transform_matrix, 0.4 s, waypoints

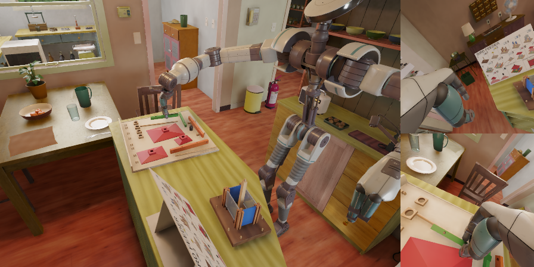R 687 -484 79, 5 25 -97, -20 -94 -26, 8, tips 20 25 156, 29 52 143, 8 55 142. L 579 632 347, 0 0 -100, -98 -20 0, 15, tips 21 -33 153, 23 -83 155, 8 -54 93. Base. Camera 1108 766 822, -40 -72 -56, -88 47 2
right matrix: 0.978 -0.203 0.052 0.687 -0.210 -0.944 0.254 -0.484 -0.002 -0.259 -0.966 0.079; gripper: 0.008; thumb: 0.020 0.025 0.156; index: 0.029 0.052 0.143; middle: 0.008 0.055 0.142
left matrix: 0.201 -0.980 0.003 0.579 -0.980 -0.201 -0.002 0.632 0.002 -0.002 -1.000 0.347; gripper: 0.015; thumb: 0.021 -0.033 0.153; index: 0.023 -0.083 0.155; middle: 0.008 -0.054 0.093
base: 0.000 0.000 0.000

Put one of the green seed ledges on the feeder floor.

right matrix: 0.995 0.096 -0.025 0.702 0.100 -0.961 0.258 -0.337 0.001 -0.260 -0.966 0.102; gripper: 0.000; thumb: 0.021 0.039 0.154; index: 0.029 0.046 0.140; middle: 0.007 0.053 0.140
left matrix: 0.201 -0.980 0.004 0.580 -0.980 -0.201 -0.002 0.633 0.003 -0.003 -1.000 0.347; index: 0.023 -0.082 0.155
